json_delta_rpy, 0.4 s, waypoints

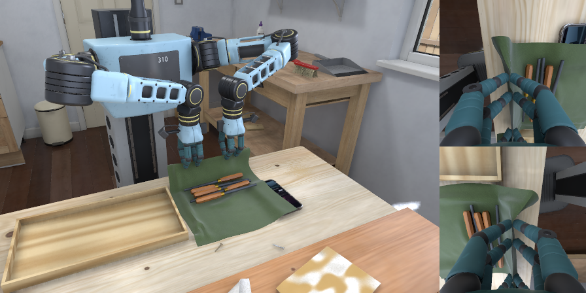R 310 23 78, 0 0 -100, -98 17 0, 0, tips 19 -7 132, 19 8 132, -19 7 132, -19 -8 132. L 334 160 77, 0 0 -100, 99 -17 0, 0, tips 18 1 131, 19 -13 131, -19 -8 132, -19 7 132. Base. Camera 1027 -364 561, -73 50 -47, 56 83 1

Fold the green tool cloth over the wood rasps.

{"right": {"position": {"x": 79.5, "y": -13.8, "z": 16.8}, "rotation": {"roll": -0.1, "pitch": 0.0, "yaw": 0.0}, "thumb": {"thumb_x": 0.0, "thumb_y": 15.8, "thumb_z": -7.9}, "index": {"index_x": 0.0, "index_y": -21.6, "index_z": -11.8}, "middle": {"middle_x": 0.0, "middle_y": -22.0, "middle_z": -12.5}, "ring": {"ring_x": 0.0, "ring_y": 22.4, "ring_z": -12.5}}, "left": {"position": {"x": 79.7, "y": -14.1, "z": 17.3}, "thumb": {"thumb_x": 0.1, "thumb_y": -13.0, "thumb_z": -7.6}, "index": {"index_x": 0.0, "index_y": 19.7, "index_z": -9.6}, "middle": {"middle_x": 0.0, "middle_y": 21.9, "middle_z": -11.8}, "ring": {"ring_x": 0.0, "ring_y": -22.2, "ring_z": -11.9}}, "base": {"forward": 0.1, "left": 0.0, "turn_left": 0.0}}
